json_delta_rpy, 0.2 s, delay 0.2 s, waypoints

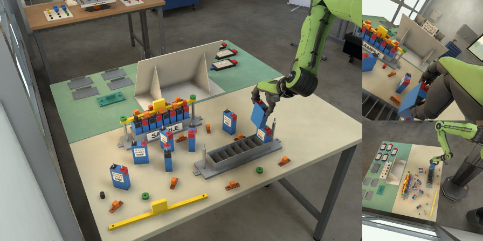R 220 -459 227, 4 -22 -97, 29 -93 22, 50, tips 15 12 124, 23 77 125, 6 77 125, -10 43 56. Base. Camera 605 429 879, -9 -79 -60, -99 14 -4

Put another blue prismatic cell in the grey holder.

{"arm": {"position": {"x": -5.8, "y": -16.2, "z": -59.0}, "rotation": {"roll": 8.4, "pitch": -0.4, "yaw": 0.7}, "grip": 0.37, "thumb": {"thumb_x": 2.5, "thumb_y": 33.4, "thumb_z": -7.3}, "index": {"index_x": -1.6, "index_y": -16.8, "index_z": -3.1}, "middle": {"middle_x": -0.4, "middle_y": -16.0, "middle_z": -4.7}, "ring": {"ring_x": 0.0, "ring_y": 0.0, "ring_z": -0.1}}, "base": {"forward": -0.1, "left": 0.0, "turn_left": 0.0}}
